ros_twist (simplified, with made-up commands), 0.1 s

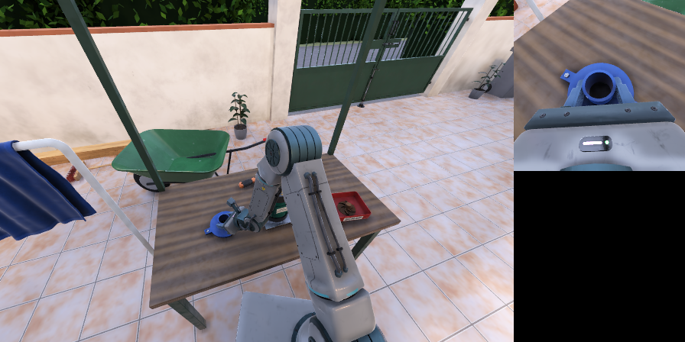R 447 360 34, 32 69 -65, 91 -41 1, 53. Base. Head 7 42. Camera 6 160 750, 73 9 -67, 12 -99 0

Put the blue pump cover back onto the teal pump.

twist: {linear: {x: 0.001, y: 0.001, z: -0.003}, angular: {x: 0.00, y: 0.00, z: 0.00}}
gripper: {position: 0.042}
cmd_vel: {linear: {x: 0.000, y: 0.000}, angular: {z: 0.00}}
head: {pan: 0.00, tilt: 0.00}
